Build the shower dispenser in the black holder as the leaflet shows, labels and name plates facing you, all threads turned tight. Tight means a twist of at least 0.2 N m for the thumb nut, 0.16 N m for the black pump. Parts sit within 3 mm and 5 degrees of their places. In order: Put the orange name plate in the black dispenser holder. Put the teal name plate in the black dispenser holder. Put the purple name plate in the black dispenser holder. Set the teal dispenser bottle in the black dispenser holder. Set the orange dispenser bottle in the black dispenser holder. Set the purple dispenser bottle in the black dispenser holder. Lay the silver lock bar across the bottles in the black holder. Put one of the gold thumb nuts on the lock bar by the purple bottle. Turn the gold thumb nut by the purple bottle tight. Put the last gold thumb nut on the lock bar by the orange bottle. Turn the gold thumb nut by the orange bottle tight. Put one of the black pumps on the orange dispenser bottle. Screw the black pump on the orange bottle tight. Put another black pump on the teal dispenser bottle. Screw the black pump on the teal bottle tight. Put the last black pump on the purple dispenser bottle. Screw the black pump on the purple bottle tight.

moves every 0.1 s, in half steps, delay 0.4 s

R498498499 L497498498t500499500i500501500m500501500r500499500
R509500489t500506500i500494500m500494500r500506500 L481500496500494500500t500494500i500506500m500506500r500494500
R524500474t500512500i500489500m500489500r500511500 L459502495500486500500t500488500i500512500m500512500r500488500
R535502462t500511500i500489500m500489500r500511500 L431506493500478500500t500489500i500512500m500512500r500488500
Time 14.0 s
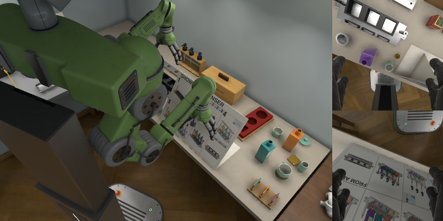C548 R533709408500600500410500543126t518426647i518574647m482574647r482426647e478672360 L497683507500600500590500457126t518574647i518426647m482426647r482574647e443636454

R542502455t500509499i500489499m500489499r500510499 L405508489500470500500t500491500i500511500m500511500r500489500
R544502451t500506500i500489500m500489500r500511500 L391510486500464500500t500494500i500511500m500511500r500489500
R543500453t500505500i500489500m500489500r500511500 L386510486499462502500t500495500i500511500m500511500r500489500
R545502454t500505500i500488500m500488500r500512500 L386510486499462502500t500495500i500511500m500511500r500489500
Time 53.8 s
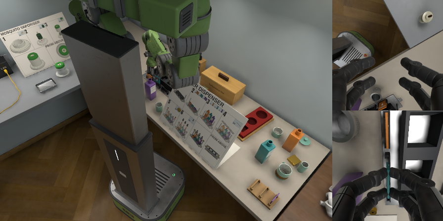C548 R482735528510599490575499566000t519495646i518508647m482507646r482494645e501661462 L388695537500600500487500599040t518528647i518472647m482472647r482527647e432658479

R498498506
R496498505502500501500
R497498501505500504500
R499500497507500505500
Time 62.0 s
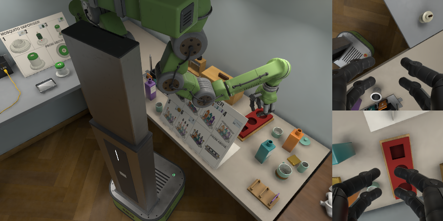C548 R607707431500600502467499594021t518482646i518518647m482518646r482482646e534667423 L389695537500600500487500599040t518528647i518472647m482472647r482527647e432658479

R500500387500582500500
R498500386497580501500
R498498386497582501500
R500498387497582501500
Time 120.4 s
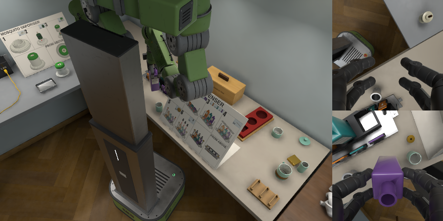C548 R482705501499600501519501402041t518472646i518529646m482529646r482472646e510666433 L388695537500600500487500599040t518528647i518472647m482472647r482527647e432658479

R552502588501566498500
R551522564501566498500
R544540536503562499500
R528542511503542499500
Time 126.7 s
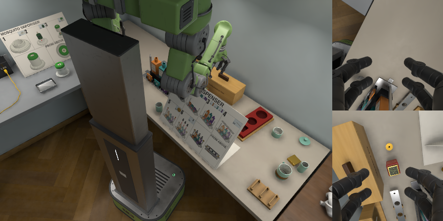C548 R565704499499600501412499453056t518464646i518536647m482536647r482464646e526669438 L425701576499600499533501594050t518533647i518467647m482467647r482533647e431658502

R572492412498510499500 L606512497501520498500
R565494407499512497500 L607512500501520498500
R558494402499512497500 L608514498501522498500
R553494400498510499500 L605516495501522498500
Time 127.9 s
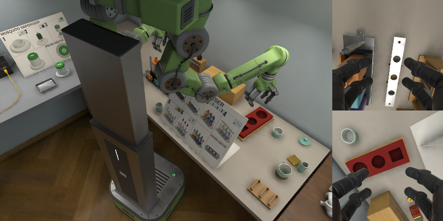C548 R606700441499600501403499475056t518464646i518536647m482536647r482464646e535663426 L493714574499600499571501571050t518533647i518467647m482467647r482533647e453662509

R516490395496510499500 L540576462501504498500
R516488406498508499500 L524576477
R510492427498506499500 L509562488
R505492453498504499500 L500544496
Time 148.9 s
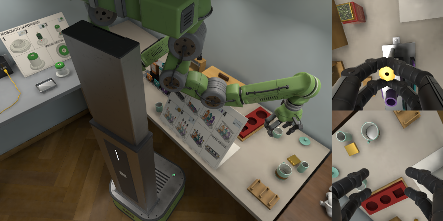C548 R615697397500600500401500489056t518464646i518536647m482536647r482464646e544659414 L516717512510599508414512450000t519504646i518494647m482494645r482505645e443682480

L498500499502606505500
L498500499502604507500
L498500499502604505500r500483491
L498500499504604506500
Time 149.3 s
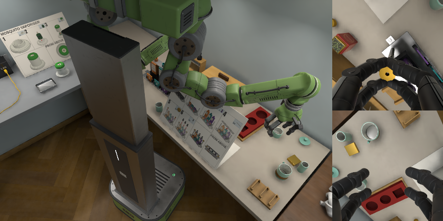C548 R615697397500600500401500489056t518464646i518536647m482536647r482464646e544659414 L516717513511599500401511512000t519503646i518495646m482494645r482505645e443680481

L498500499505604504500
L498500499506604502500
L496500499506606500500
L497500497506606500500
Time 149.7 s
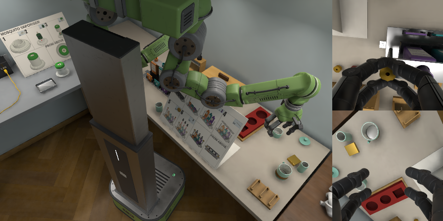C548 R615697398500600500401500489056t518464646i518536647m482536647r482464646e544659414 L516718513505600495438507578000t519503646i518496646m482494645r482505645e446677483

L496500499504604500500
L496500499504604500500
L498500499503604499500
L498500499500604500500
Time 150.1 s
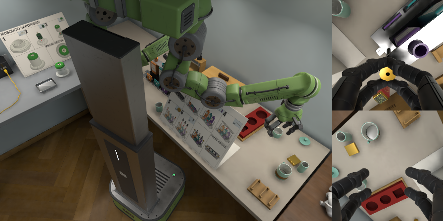C548 R615697397500600500401500489056t518464646i518536647m482536647r482464646e544659414 L516718512500600498511502599000t519502646i518496646m482495645r482505645e447673483

L496500499500604500500
L498500499501604498500
L498500499501604498500
L496500499500604500500
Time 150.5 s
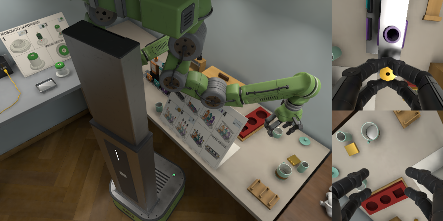C548 R615697397500600500401500489056t518464646i518536647m482536647r482464646e544659414 L516718512500600500577500564000t519503646i518496646m482495645r482505645e447670482

L496500499500604500500
L496500499500604500500
L498500499500604500500
L496500499500604500500
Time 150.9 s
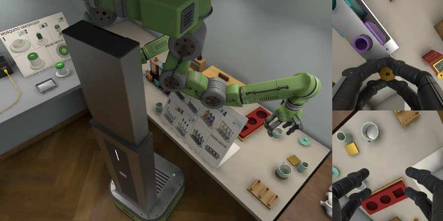C548 R615697398500600500401500489056t518464646i518536647m482536647r482464646e544659414 L516718513500600500600500492000t519502646i518496646m482495645r482505645e446667482

L496498499501604498500
L496500499499596497500
L496500499500562500500
L496500499500522500500
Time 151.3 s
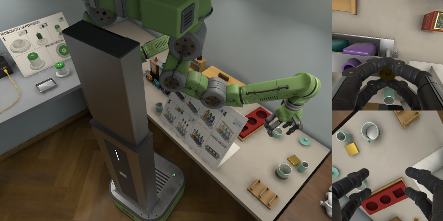C548 R615697397500600500401500489056t518464646i518536647m482536647r482464646e544659414 L516718513499600500565501424000t519502646i518495646m482495645r482505645e446664482

L496500499500504500500
hold
hold
L496500499500502500500i500519490
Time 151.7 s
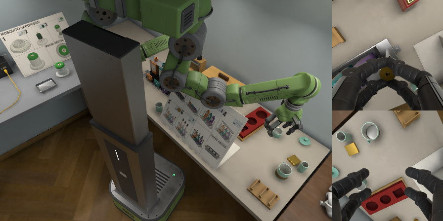C548 R615697398500600500401500489056t518464646i518536647m482536647r482464646e544659414 L516718513500600500515500401000t519502646i518495646m482494645r482505645e445661482

L496500499500506500500t500495496i500512493m500510495r500490495
L496500499500506500500t500507499i500497498m500497499r500503499
L496500499500504500500t499516501i500487500m500488501r500512501
Lt499517502i500485501m500487502r500513501
L496498499501496498500t499515502i500485502m500488503r500512502
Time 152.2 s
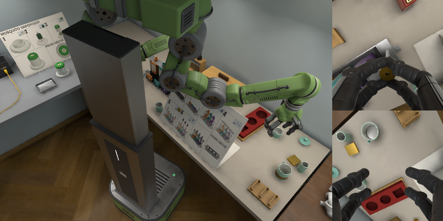C548 R615697397500600500401500489056t518464646i518536647m482536647r482464646e544659414 L516718513500600500514500401000t519502646i518495646m482494645r482505645e445661482

L498498499501488498500t500505500i500492501m500494501r500506501
L497498501500478500500t501500500i500498500m500498500
L499498502500460500500t500498500i500501500
L500500500500440500500
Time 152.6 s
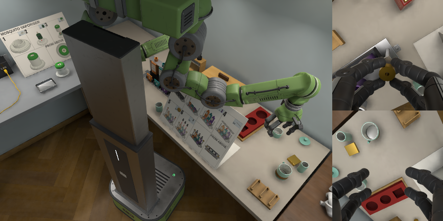C548 R615697397500600500401500489056t518464646i518536647m482536647r482464646e544659414 L516718512499600500510500401013t518515646i518486646m482486646r482514646e445661482

L498500499500418500500
L496498499501402498500i500501500
L496498499501394498500
L497498501500392500500
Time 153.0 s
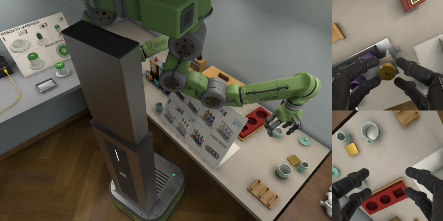C548 R615697397500600500401500489056t518464646i518536647m482536647r482464646e544659414 L516718512500600500528500404024t519520647i518480647m482481647r482519647e445662482

L497498501500392500500
L498500499500392500500
L498500499500392500500
L498500499500390500500e502506501
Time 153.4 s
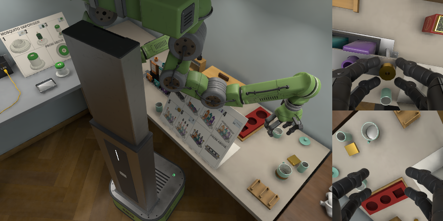C548 R615697397500600500401500489056t518464646i518536647m482536647r482464646e544659414 L516718512500600500582500443023t518519647i518481647m482481647r482519647e445665482

L496500500500390500500
L496498499500392500500
L498498499501392498500
L498500499500392500500
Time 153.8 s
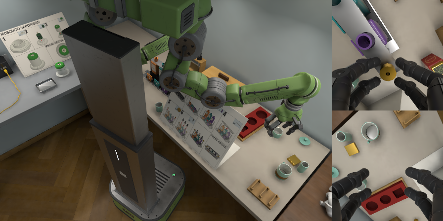C548 R615697397500600500401500489056t518464646i518536647m482536647r482464646e544659414 L516718512500600500598500520022t518519647i518481647m482481647r482519647e446668482

L497500501500392500500
L497498501500392500500
L498498499500392500500
L496500499500392500500
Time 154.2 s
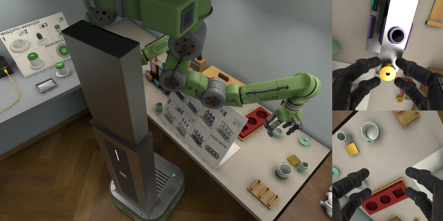C548 R615697397500600500401500489056t518464646i518536647m482536647r482464646e544659414 L516718512500600500554500584022t518519647i518481647m482481647r482519647e446671482

L496500499500392500500
L498498499500392500500
L498498499500392500500
L497500501501392498500
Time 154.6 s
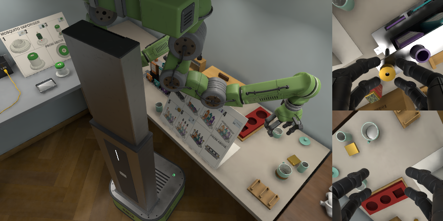C548 R615697397500600500401500489056t518464646i518536647m482536647r482464646e544659414 L516718513500600500476500597022t518519647i518481647m482481647r482519647e447674483

L497500501501392498500
L496500499498392499500
L496498499500392500500
L498498499500392500500
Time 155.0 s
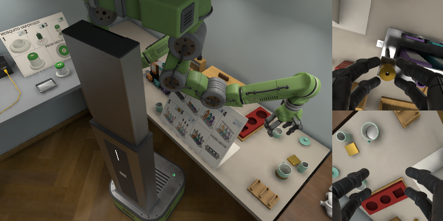C548 R615697397500600500401500489056t518464646i518536647m482536647r482464646e544659414 L516718512500600500413500550022t518519647i518481647m482481647r482519647e448677483

L498500499500392500500e504504501
L497500501500392500500
L497498501501392498500
L498498499501400498500
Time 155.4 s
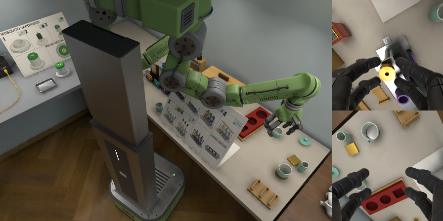C548 R615697397500600500401500489056t518464646i518536647m482536647r482464646e544659414 L516718513500600500404500472022t518519647i518481647m482481647r482519647e449680483

L496500499500438500500
L496500499500478500500
hold
hold
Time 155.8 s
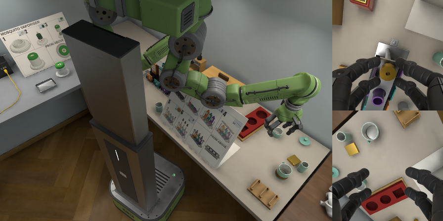C548 R615697397500600500401500489056t518464646i518536647m482536647r482464646e544659414 L516718513500600500454500411022t518519647i518481647m482481647r482519647e449681484

L498498499500496500500t500497500i500503500m500503500r500497500
L498500499500492500500t500495500i500505500m500505500r500495500
L497500501500490500500t500495500r500495500
L496500500500492500500t500495500i500505500m500505500r500495500
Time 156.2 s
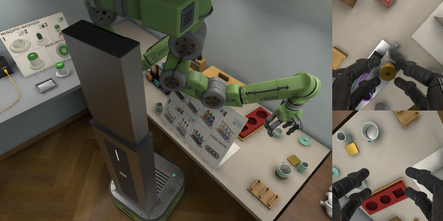C548 R615697397500600500401500489056t518464646i518536647m482536647r482464646e544659414 L516718513500600500480500402022t518519647i518481647m482481647r482519647e449682484

L496498499500494500500t500495500i500505500m500505500r500495500
L496498499500494500500t500495500i500505500m500505500r500495500
L498498499500498500500t500495500i500505500m500505500r500495500
L498500499500504500500t500495500i500505500m500505500r500495500
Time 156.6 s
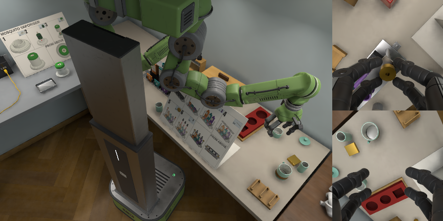C548 R615697397500600500401500489056t518464646i518536647m482536647r482464646e544659414 L516718513500600500485500401014t518515647i518485647m482484647r482516647e450682484

L498500499500506500500t500494500i500505500m500505500r500495500
L496500500500508500500t500499499i500502499m500501499r500498499
L496500500500512500500t500495497i500508496m500508496r500492496
L496500500500518500500t500491495i500514493m500514493r500486493
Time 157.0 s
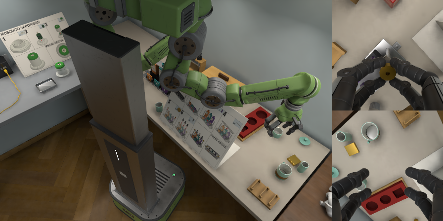C548 R615697397500600500401500489056t518464646i518536647m482536647r482464646e544659414 L516718513500600500488500401004t518510647i518490647m482490647r482510647e450682484

L496498499501532498500t500487493i500519490m500518491r500481490
L496498499501548498500t500487494i500519490m500518491
L496498500500574500500m500517491
L496498500500598500500r500484492
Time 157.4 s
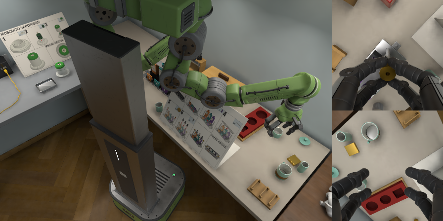C548 R615697397500600500401500489056t518464646i518536647m482536647r482464646e544659414 L516718513499600500482500402000t519507647i518492647m482493646r482508647e450682484

L496498499500606500500i500517491
L496498499500608500500t499491495
L497498501500608500500r500483491
L496498500500608500500m500515492
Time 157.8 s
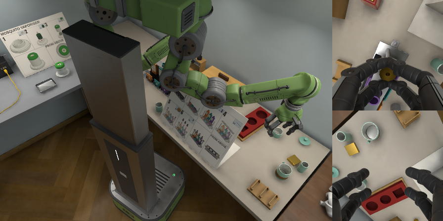C548 R615697398500600500401500489056t518464646i518536647m482536647r482464646e544659414 L516718513500600500448500414000t519502645i518496645m482497644r482504645e449681484

L496498499500610500500
L498498499500610500500
L496498499500608500500
L496498500500608500500
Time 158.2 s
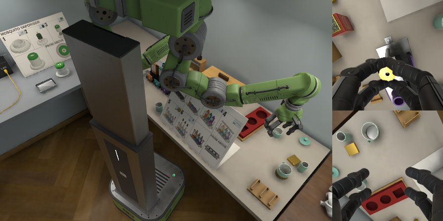C548 R615697398500600500401500489056t518464646i518536647m482536647r482464646e544659414 L516718513500600500403500477000t519501644i518495645m482498644r482504645e449679483

L496498499500608500500
L496498499500608500500
L496498499500608500500
L496498500500608500500
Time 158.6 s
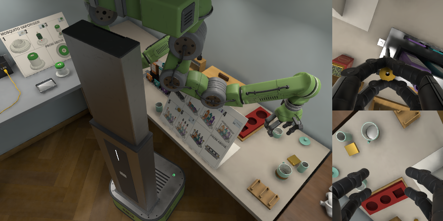C548 R615697398500600500401500489056t518464646i518536647m482536647r482464646e544659414 L516718513500600500416500555000t519501644i518495646m482498644r482504645e448677483

L496498500500608500500
L496498500501608498500
L496498500501608498500
L496498500500608500500
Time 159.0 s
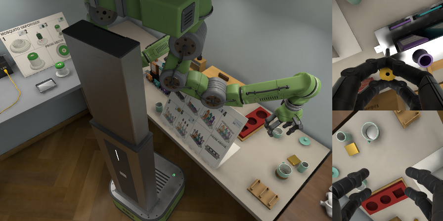C548 R615697397500600500401500489056t518464646i518536647m482536647r482464646e544659414 L516718513500600500481500598000t519501644i518495646m482498644r482504646e447674483

L496498500500608500500
L497498501501608498500
L497498501501608498500
L497496501502608501500
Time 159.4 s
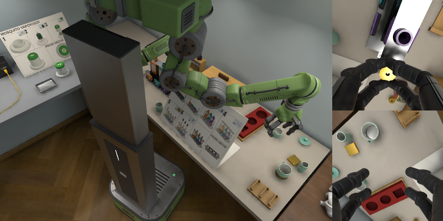C548 R615697397500600500401500489056t518464646i518536647m482536647r482464646e544659414 L516718512500600500557500582000t519502644i518495646m482498644r482505646e447671482

L497496501502608501500
L497498501501608498500
L497498501499608497500
L497496501500608500500
